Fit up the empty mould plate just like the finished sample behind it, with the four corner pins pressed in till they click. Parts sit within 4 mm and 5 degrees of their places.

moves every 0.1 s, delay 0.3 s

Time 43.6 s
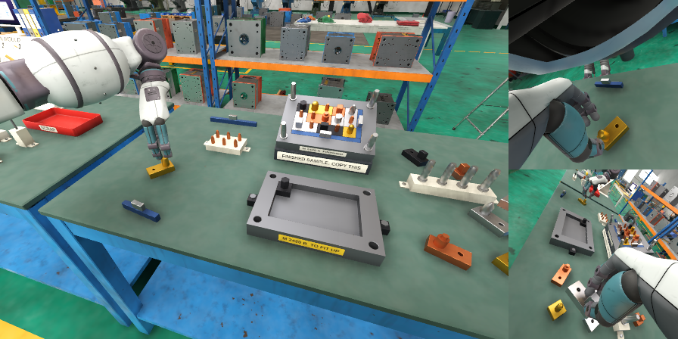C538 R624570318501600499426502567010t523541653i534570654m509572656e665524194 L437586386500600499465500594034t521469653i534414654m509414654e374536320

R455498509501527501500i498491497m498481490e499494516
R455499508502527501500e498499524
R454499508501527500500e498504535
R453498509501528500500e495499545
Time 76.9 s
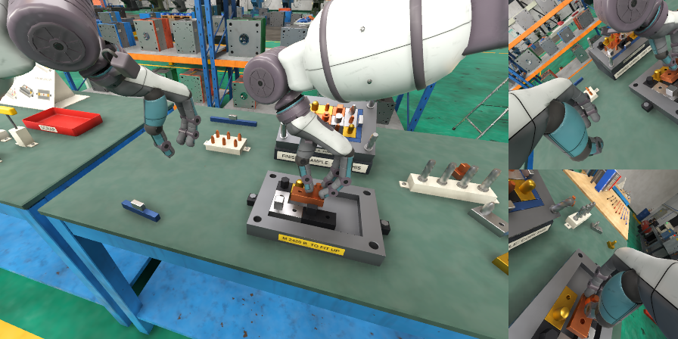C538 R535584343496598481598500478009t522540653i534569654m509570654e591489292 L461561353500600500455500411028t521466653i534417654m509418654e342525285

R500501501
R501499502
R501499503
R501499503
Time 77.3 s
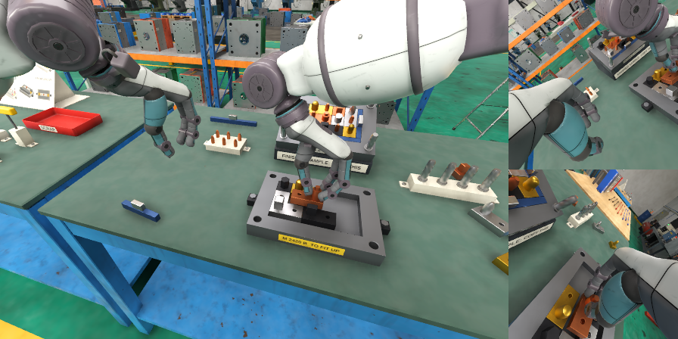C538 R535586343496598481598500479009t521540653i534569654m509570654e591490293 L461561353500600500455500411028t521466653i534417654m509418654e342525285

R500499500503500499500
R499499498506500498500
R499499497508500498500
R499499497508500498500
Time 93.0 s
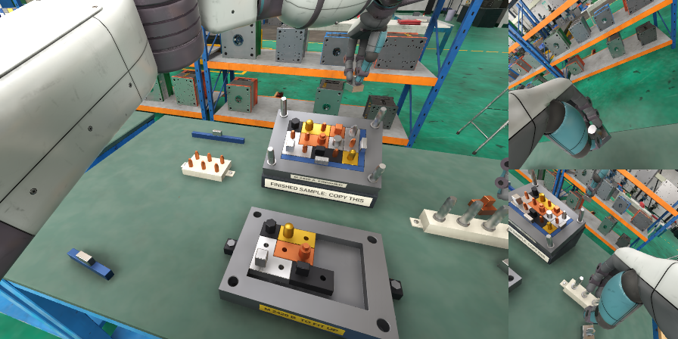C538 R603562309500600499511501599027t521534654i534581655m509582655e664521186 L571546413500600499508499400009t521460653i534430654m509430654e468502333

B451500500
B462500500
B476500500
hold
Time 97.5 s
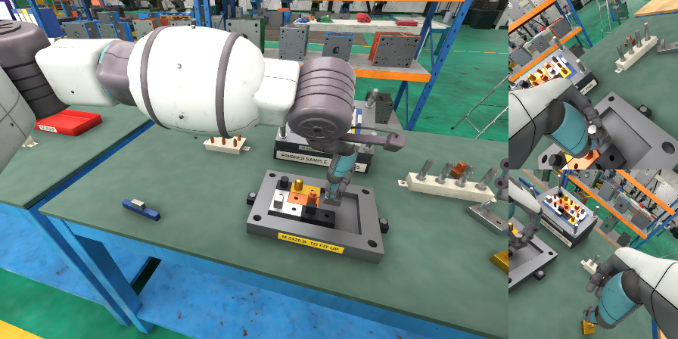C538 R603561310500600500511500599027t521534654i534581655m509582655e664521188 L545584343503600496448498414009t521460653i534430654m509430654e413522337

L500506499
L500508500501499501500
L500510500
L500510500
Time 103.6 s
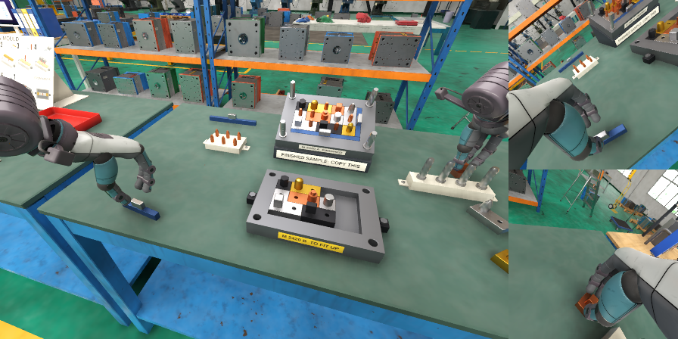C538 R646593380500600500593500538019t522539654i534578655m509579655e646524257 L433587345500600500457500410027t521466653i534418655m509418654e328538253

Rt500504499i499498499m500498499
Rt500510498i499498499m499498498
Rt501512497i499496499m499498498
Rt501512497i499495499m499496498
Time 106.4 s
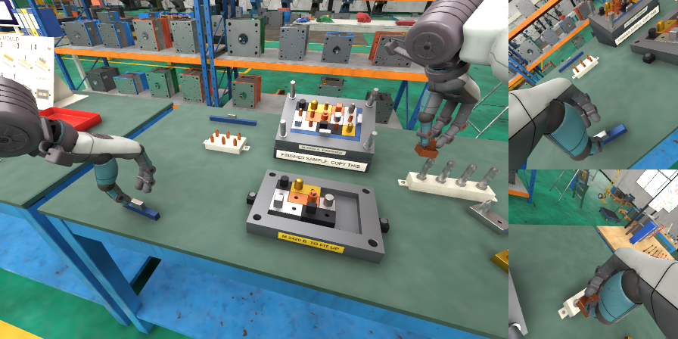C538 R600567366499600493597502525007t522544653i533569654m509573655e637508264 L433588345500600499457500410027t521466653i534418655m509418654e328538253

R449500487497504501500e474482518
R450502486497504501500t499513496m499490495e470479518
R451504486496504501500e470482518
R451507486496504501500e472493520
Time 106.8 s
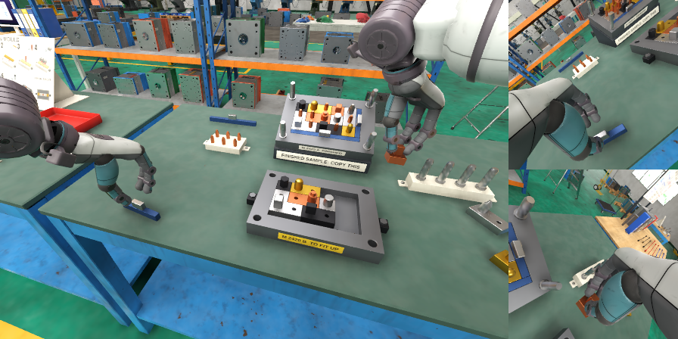C538 R579567360498599488598504519007t522544653i533569654m509573655e627499272 L433588345500600499457500410027t521466653i534418655m509418654e328538253

R452514487497504501500e470493520
R460522489498504501500e471491517
R469526491498503501500e478499515
R481526494e487509513
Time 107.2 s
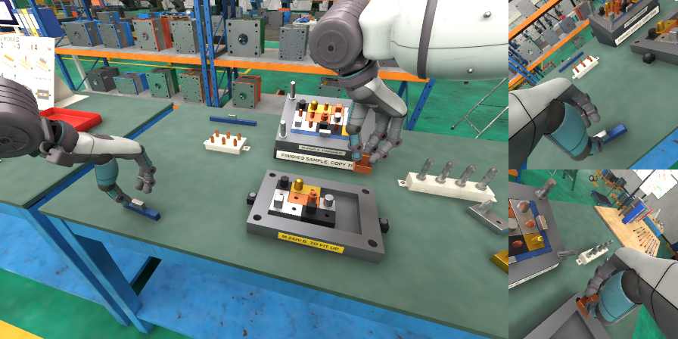C538 R558570353496599485599506512007t522544653i533569654m509573655e615493280 L433588345500600499457500410027t521466653i534418655m509418654e328538253

R492521498
R499511500
hold
hold
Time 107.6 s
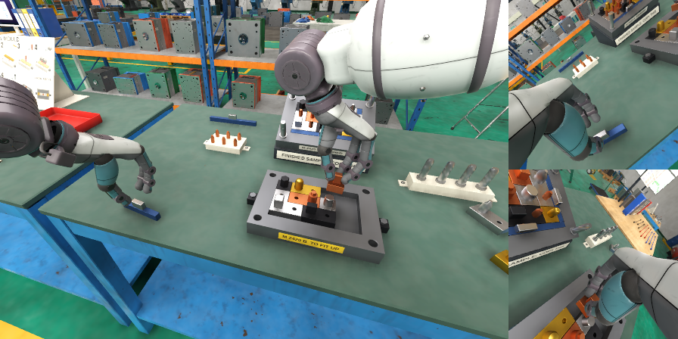C538 R546581350495598483599506509007t522544653i533569654m509573655e606493286 L433588345500600499457500410027t521466653i534418655m509418654e328538253

hold
R498500500500498500500
R498501501500496499500
R498502501501496499500
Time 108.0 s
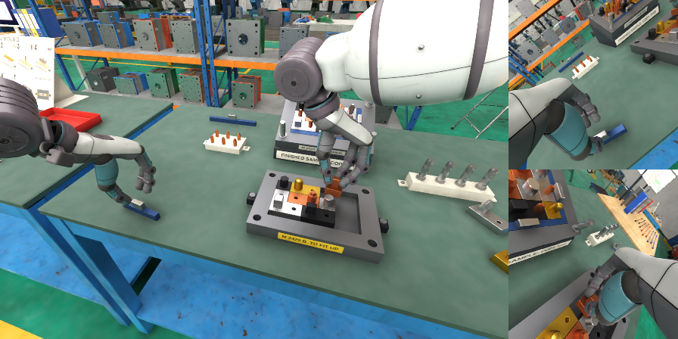C538 R546583350495598483599507509007t522544653i533569654m509573655e606495287 L433588345500600500457500410027t521466653i534418655m509418654e328538253

R498502501501496499500
R498502501
R499503500
R500504500
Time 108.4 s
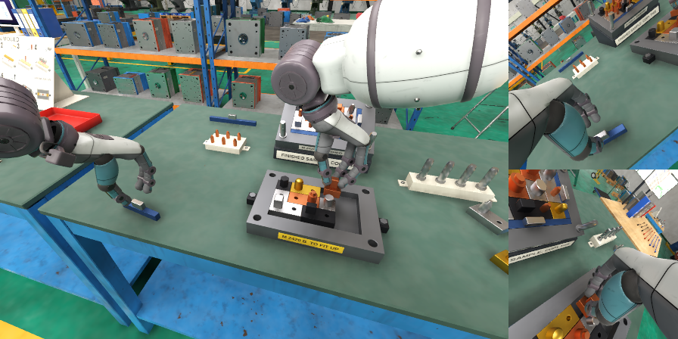C538 R546583350497598483599506514007t522544653i533569654m509573655e605495287 L433588345500600499457500410027t521466653i534418655m509418654e328538253

R500503500
R500501501
R501500502t498514496
R501499503
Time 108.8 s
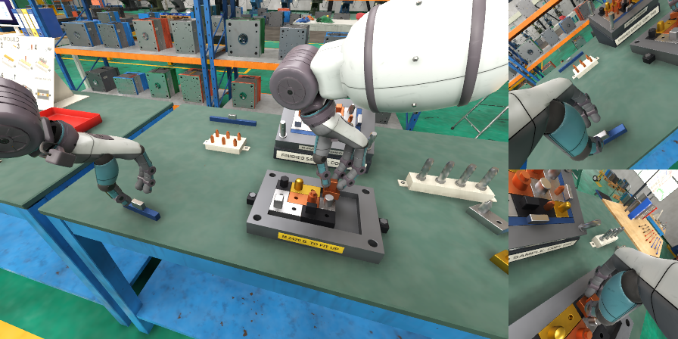C538 R545585350497599483599505515007t522544653i533569654m509573655e605495288 L433588345500600499457500410027t521466653i534418655m509418654e328538253

R501499503
R500500501503500499500
R499500498506500498500
R499500496508499498500
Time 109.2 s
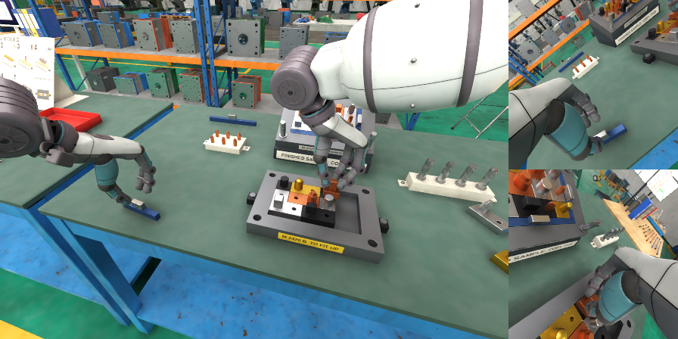C538 R546585351497599483599505515007t521544653i533569654m509573655e605496288 L433588345500600500457500410027t521466653i534418655m509418654e328538253

R499500496508500498500e501492496
R499500497508500497500
R499501497507500498500
R499503497504500499500
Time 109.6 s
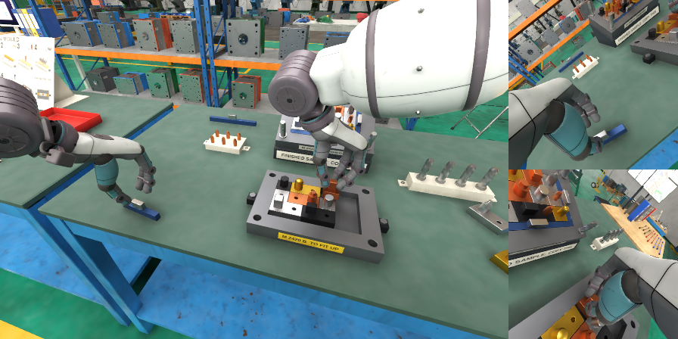C538 R545586351500600492599502516007t521544653i533569654m509573655e605495287 L433588345500600500457500410027t521466653i534418655m509418654e328539253

R500505499
R500506499
R499506499
R498503500
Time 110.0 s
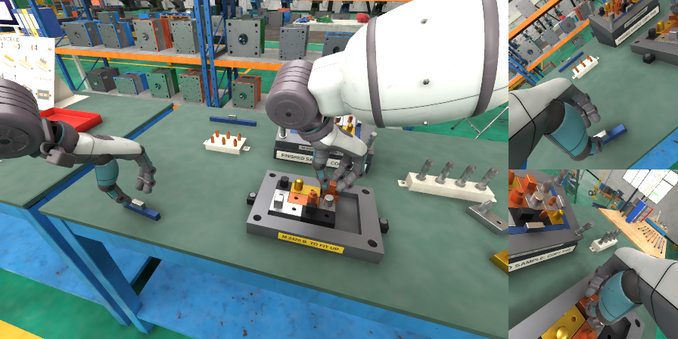C538 R545587350502600500599498516007t521544653i533569654m509573655e605493287 L433588345500600499457500410027t521466653i534418655m509418654e328539253

R497500500
R497499501
R497499501
R498501500
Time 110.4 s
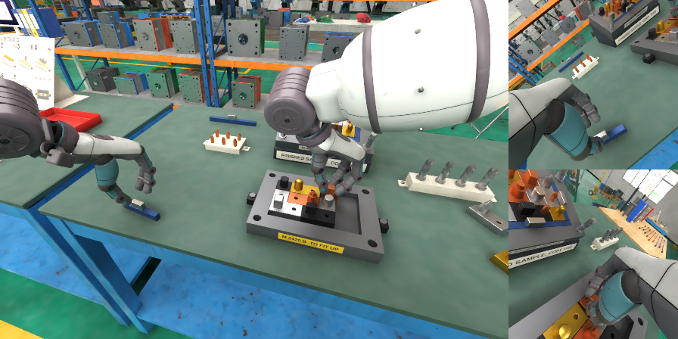C538 R545589350502600500599498516007t521544653i533569654m509573655e605495287 L433588345500600499457500410027t521466653i534418655m509418654e328538253

R499502500
hold
R500500500
hold
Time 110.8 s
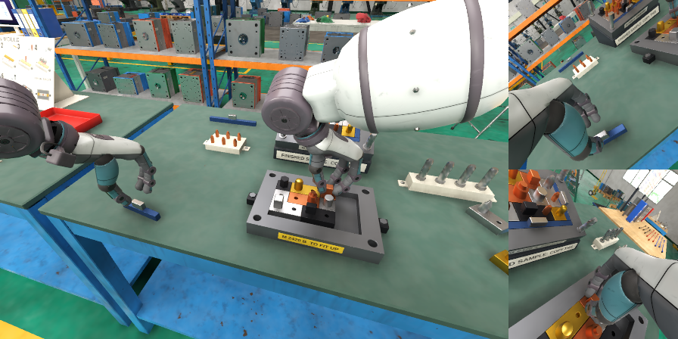C538 R544590350502600500599498516007t521544653i533569654m509573655e604495288 L433588345500600500457500410027t521466653i534418655m509418654e328538253

hold
Rt499507498i500498500m500495498
Rt500499500i500499500m500499500
R500499500i500501500m500501500
hold
Rt500500499i500502500m500501500
Rt500499500i500502500m500501500
R500499500t500495500i500506500m500505499
R500496500t500498500i500505500m500502499
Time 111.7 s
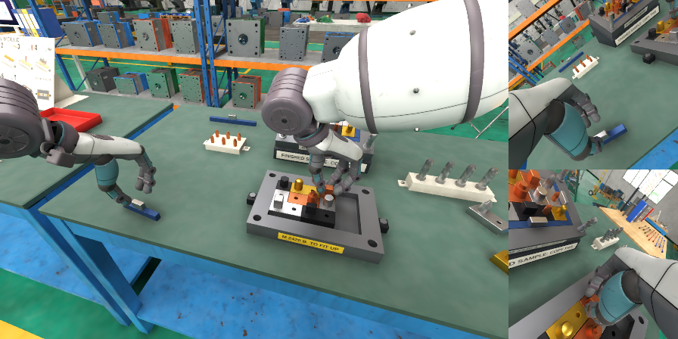C538 R544590350502600500599498516011t521542653i533570654m509575655e604495288 L433588345500600499457500410027t521466653i534418655m509418654e328538253

R500488500t500496500i500506500m500504499
R503479500500498500500t500494500i500508501m500505500e502486492
R515473498500490500500
R528472496500482500500
R540481495500476500500i500502500
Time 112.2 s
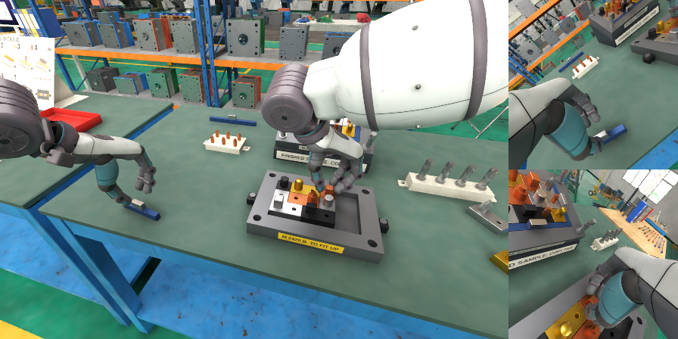C538 R544587350502600500599498516018t521538653i533576654m509578654e605494287 L433588345500600499457500410027t521466653i534418655m509418654e328538253

R546492495500471501500e554499451
R548499494500470501500e556506446
R548500494500470501500e555512442
R547501494500470501500e552518440
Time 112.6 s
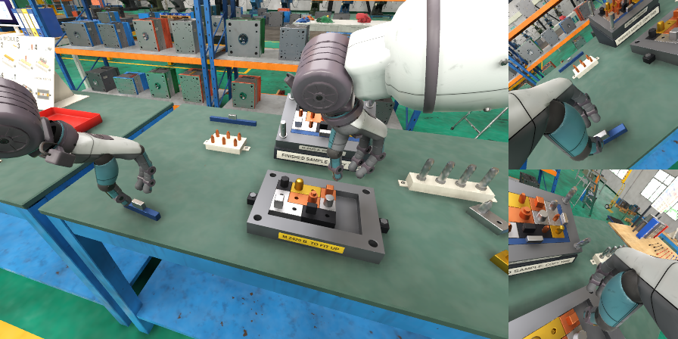C538 R554577349503600500592497539029t521533653i533582655m509583654e617488275 L433588345500600500457500410027t521466653i534418655m509418654e328539253

R548500494501470501500e547521438
R548501494501469501500e546534437
R548501495500469501500e544550439
R549503495500470501500e535551444
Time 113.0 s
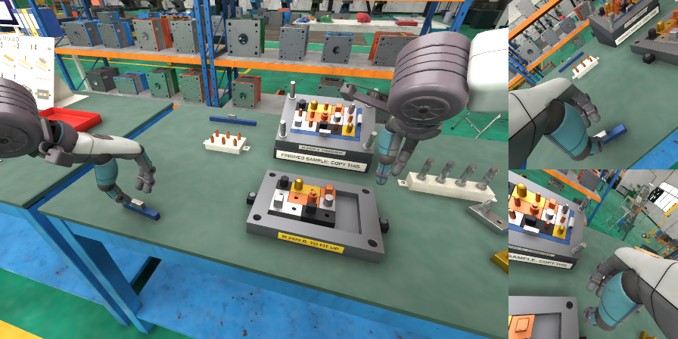C538 R574576347501600500566499575030t521533653i533583654m509583654e640492251 L433588345500600500457500410027t521466653i534418655m509418654e328539253

R549502495500471501500
R545501495500472501500
R542500495500473501500
R542501495500473501500
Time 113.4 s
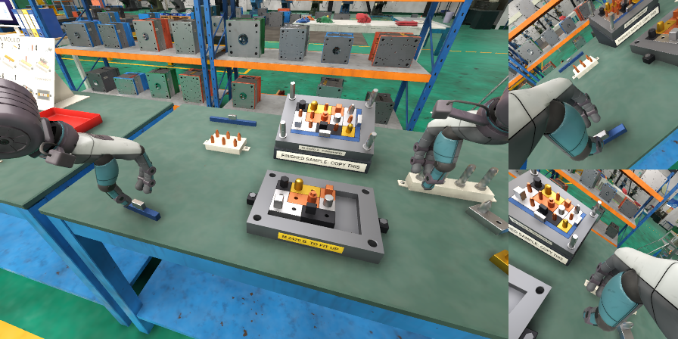C538 R594576345501600500525500597030t521533653i533583654m509583654e657509227 L433588345500600500457500410027t521466653i534418655m509418654e328539253

R542501496500474501500
R542505496499474501500
R541510496499474501500
R534516497499478501500
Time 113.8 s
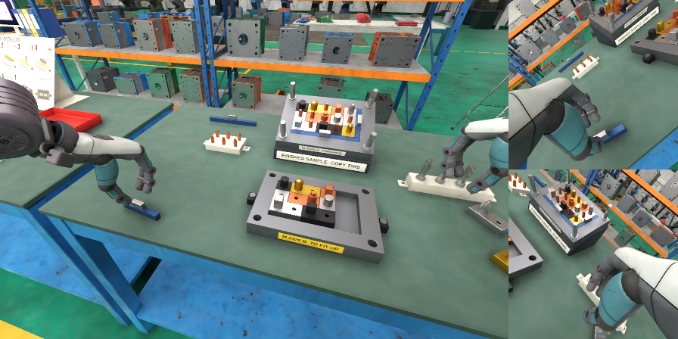C538 R613576342501600500484500599030t521533653i533583654m509583654e663518211 L433588345500600500457500410027t521466653i534418655m509418654e328539253

R521520498500486500500
R509517499500494500500
hold
R500501500
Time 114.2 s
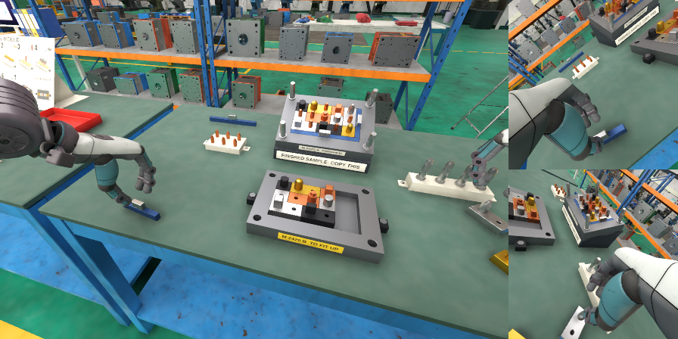C538 R629580341500600500449500586030t521533653i533583654m509583654e664525209 L433588345500600500457500410027t521466653i534418655m509418654e328539253

hold
hold
R500507501
R500514502500501500500t500502500i500499500m500498500
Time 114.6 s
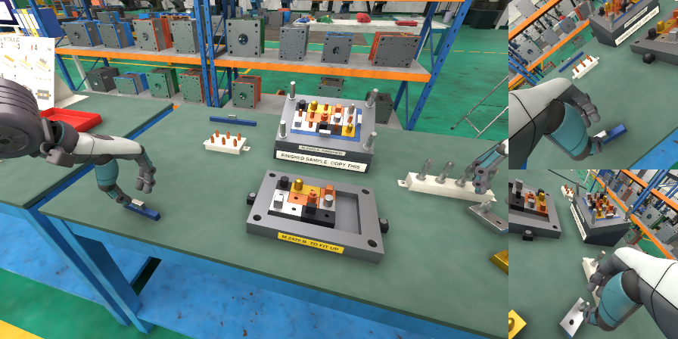C538 R632584340500600500445500583030t521533653i533583654m509583654e664526209 L433588345500600500457500410027t521466653i534418655m509418654e328539253

R500519502t500505500i500495500m500495500
R500519501
R500516500t500504500i500495500m500495500
R500511500t500504500i500495500m500495500
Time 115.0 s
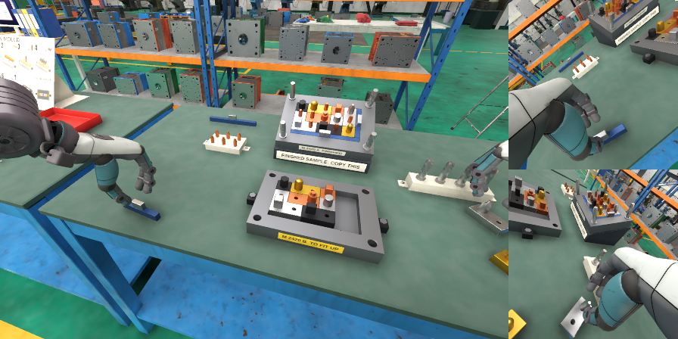C538 R632587341500600500445500584029t521533653i533583654m509583654e664527209 L433588345500600500457500410027t521466653i534418655m509418654e328539253

R500506499i500495500m501495500
Rt500499500i500495500m501495500
Ri500495500m500495500
Ri500495500m500495500
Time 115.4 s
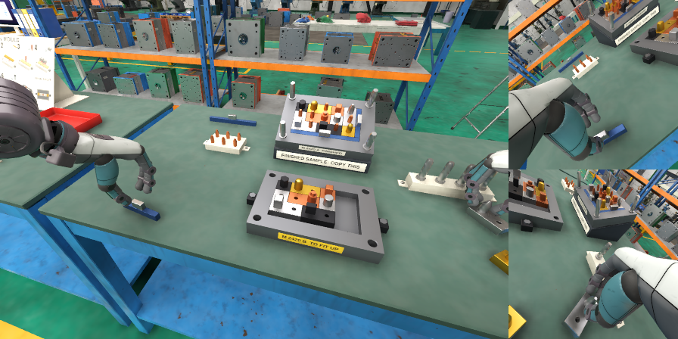C538 R632594341500600500446500584018t521538653i533577655m509577655e664530210 L433588345500600500457500410027t521466653i534418655m509418654e328538253

Ri500495500m500495500
Ri500495500m500495500
R500500500t500503499i500499499m500499499
Rt501510498i499497498m499497498
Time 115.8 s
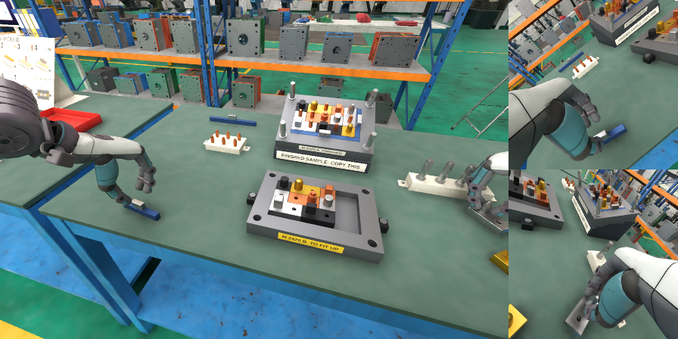C538 R632595341500600500446500584013t521537653i534571655m509570655e664530210 L433588345500600500457500410027t521466653i534418655m509418654e328539253

Rt502517496i498494497m499494496
Rt502517495i498493497m499493496
Rt501514496
Rt501514496i499491497m500493497
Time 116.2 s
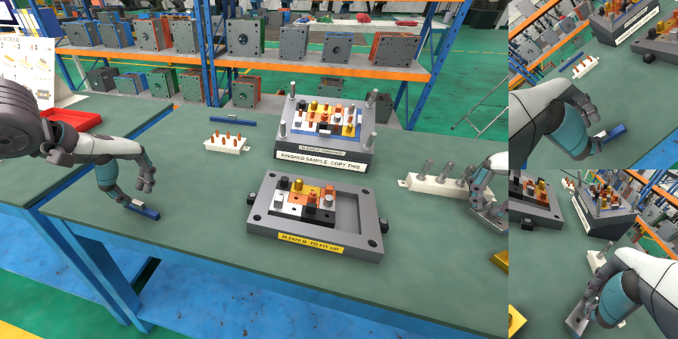C538 R632595341500600500446500584009t521538653i534568654m509568654e664530210 L433588345500600500457500410027t521466653i534418655m509418654e328538253

hold
R500498500
R499490500
R496480500500501500500
R485469501500503500500t501518495m499492497
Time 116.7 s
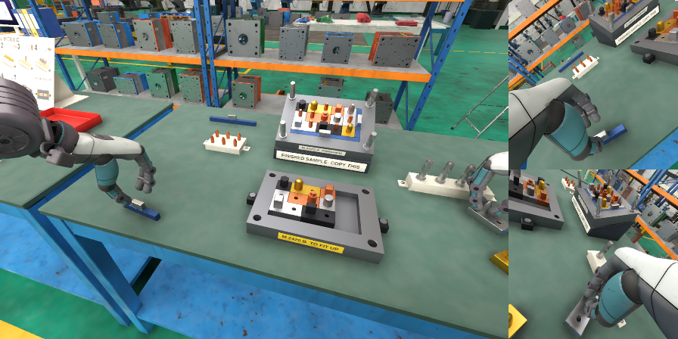C538 R632595341500600500446500584006t522540653i534568654m509567654e664530210 L433588345500600500457500410027t521466653i534418655m509418654e328538253

R473464502499506500500t502520494i497491497m499491496e498484503 Le500501500
R460469503499509499500t502522493i497490496m498490495e497481507
R451479504500510499500i497489496e497486510
R447489504500511500500e496488514
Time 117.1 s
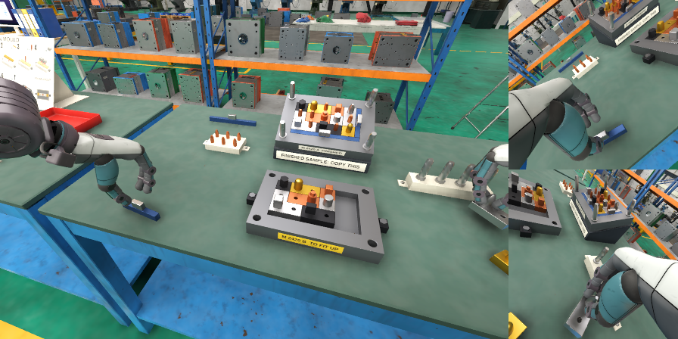C538 R629588341499600500447500585006t521540653i534567654m509567654e664528209 L433588345500600499457500410027t521466653i534418655m509418654e328538253

R447493504500511500500i497488495m500492496e495485517
R446497503500511500500e493486523
R445497504500512500500e492486526
R445499504500512501500e490487530
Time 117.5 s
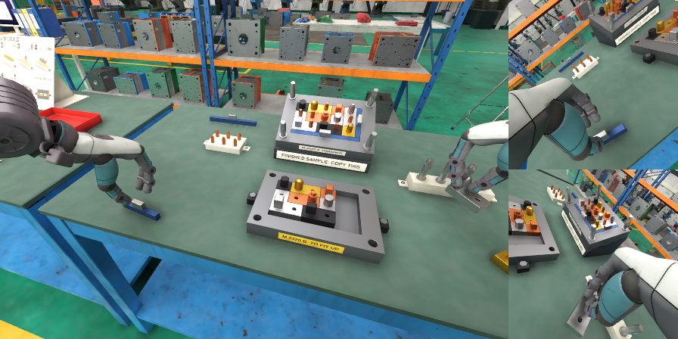C538 R610578342500600499461501592004t521542653i534568655m508565653e662521213 L433588345500600499457500410027t521466653i534418655m509418654e328539253

R445499504501512501500e488486532
R446498504501512500500e484486538
R446498503500511500500e480485542
R448500503500511500500m500494497e478487543
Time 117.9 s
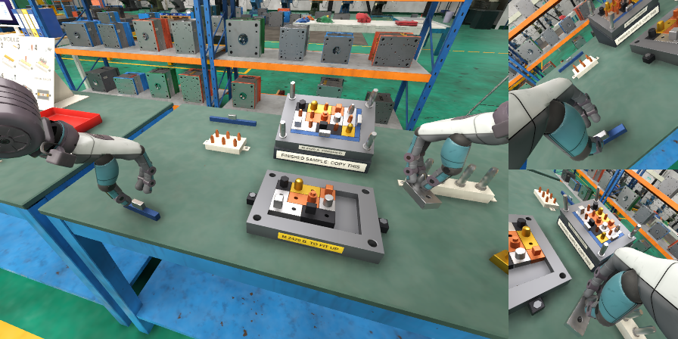C538 R586578344500600499477501597004t521542653i534568655m509565653e659515225 L433588345500600499457499410027t521466653i534418655m509418654e328539253

R453503503500510500500e478489540
R466509502500507500500e484496530
R482512501500504500500e490499518
R494508500
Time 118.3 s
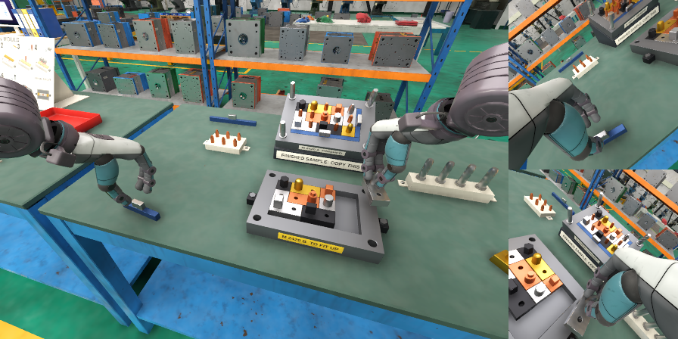C538 R564578346500600500495500600004t521542653i534568655m509565653e651509242 L433588345500600499457499410027t521466653i534418655m509418654e328539253

hold
hold
hold
R499502500499502500500
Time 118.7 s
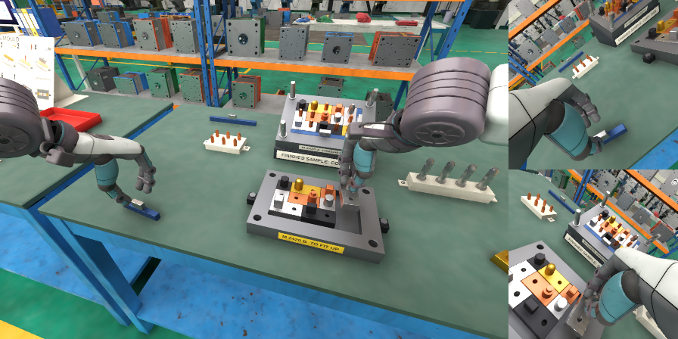C538 R554582346500600500502500600004t522542653i534568655m509565654e646508251 L433588345500600499457500410027t521466653i534418655m509418654e328539253

R500505499499505499500
R500506499498507498500
R500505499498506499500
R500506500499503499500
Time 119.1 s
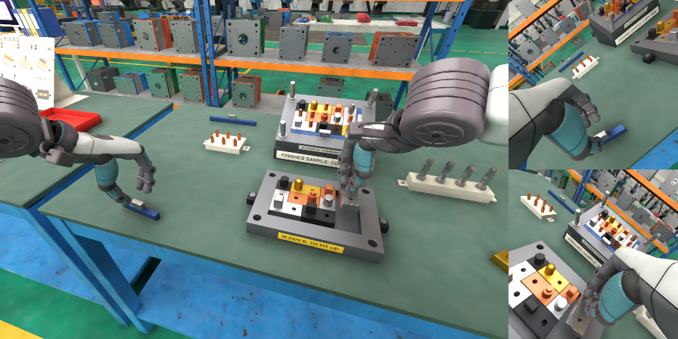C538 R554582346500600499503501600004t522542653i534568655m509565654e646508252 L433588345500600500457500410027t521466653i534418655m509418654e328539253

R500508500
R500509499
R500509500
R499505502
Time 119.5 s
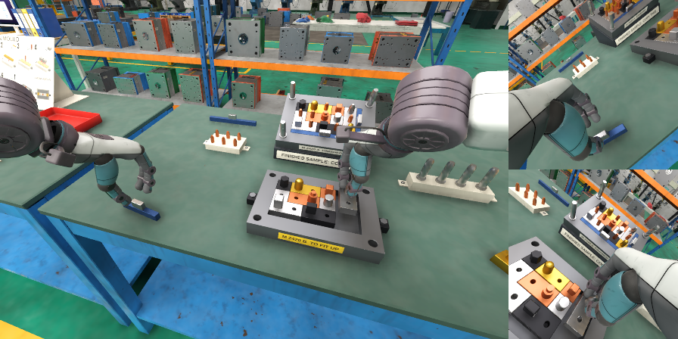C538 R554586346502600497511502599004t522542653i534568655m509565654e644509255 L433588345500600499457500410027t521466653i534418655m509418654e328539253

R497501504
R497498504
R497499504e496495504
R499500502t501521492i496486494m499495497
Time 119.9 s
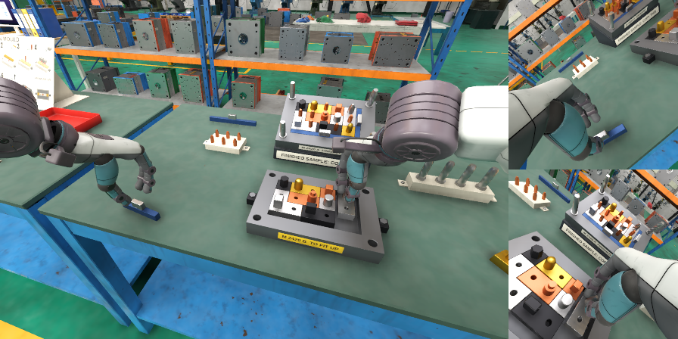C538 R554590346502600497511502599004t522542653i534568655m509565654e644511256 L433588345500600499457500410027t521466653i534418655m509418654e328539253

R500501500
hold
hold
Rt501516495i498490496m500497499
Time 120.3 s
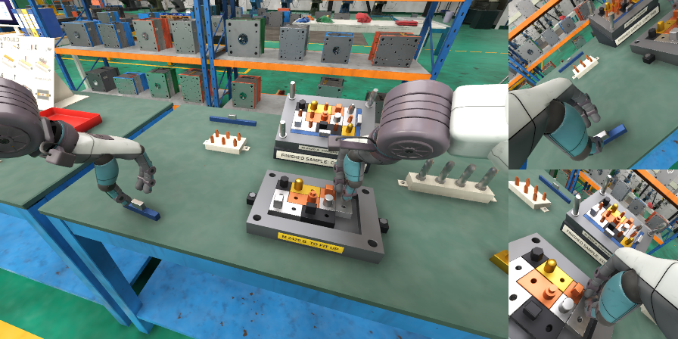C538 R553590348502600497511503599004t521542653i534568655m509565653e642510257 L433588345500600500457500410027t521466653i534418655m509418654e328539253

Rt500506499i499497499m500499500
Rt500499500i500501500m500501500
hold
Ri500501500m500501500
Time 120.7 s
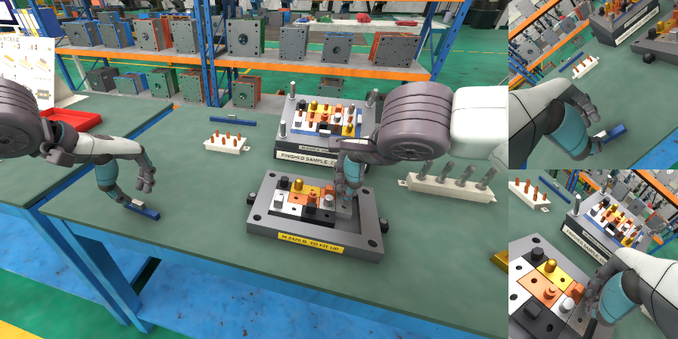C538 R553590348502600498511502599004t521541653i534568654m508565653e643510257 L433588345500600500457500410027t521466653i534418655m509418654e328539253

R500499500t500500499m500502500
Rt500498500i500503500m500504500
R499497500t500494500i500509500m500511500
R499489500t501492500i500513499m501516500
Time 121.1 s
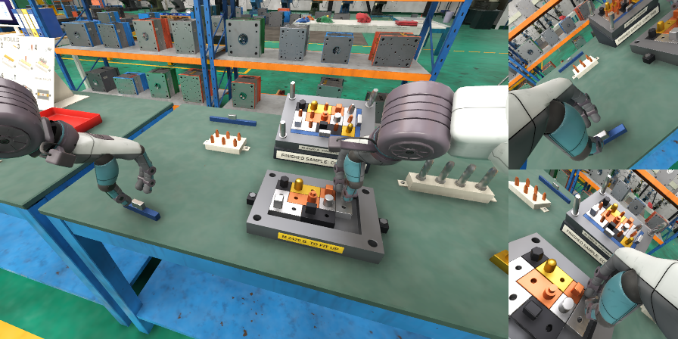C538 R553590348502600497511502599008t521539653i534570655m508566653e643510257 L433588345500600500457500410027t521466653i534418655m509418654e328539253

R501481500t501499500i500505500m501507501
R507473497t500499500i500502500m501504501
R514469492500499500500t500498500i500502500m500502501e509486479
R526475485500498500500t500498500e517492467
